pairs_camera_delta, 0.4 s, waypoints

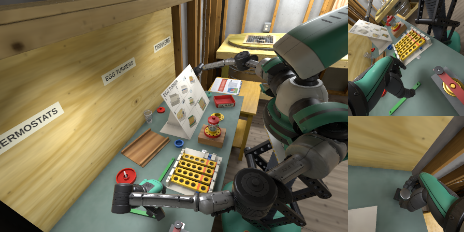R 101 -237 1487, -10 86 49, -59 -45 67, 36, tips 15 21 124, 21 72 126, 4 72 125, -12 73 122, -27 75 109. L -61 320 648, 6 81 59, -48 54 -69, 46, tips 15 -5 124, 15 -88 125, 6 -44 74, -10 -40 66, -22 -39 59. Base. Camera 754, -7 -80 -60

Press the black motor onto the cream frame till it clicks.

R: position x=+0 y=+0 z=+0 grip=-20 thumb thumb_x=+0 thumb_y=+2 thumb_z=+0 index index_x=+0 index_y=-5 index_z=+0 middle middle_x=+0 middle_y=-6 middle_z=+0 ring ring_x=+0 ring_y=-9 ring_z=+0 little little_x=+0 little_y=-8 little_z=+0 | L: position x=+0 y=+0 z=+0 grip=+1 thumb thumb_x=+0 thumb_y=+0 thumb_z=+0 index index_x=+0 index_y=+0 index_z=+0 middle middle_x=+0 middle_y=+0 middle_z=-1 ring ring_x=+0 ring_y=+0 ring_z=-1 little little_x=+1 little_y=+0 little_z=-1 | base forward=+0 left=+0 turn_left=+0.0
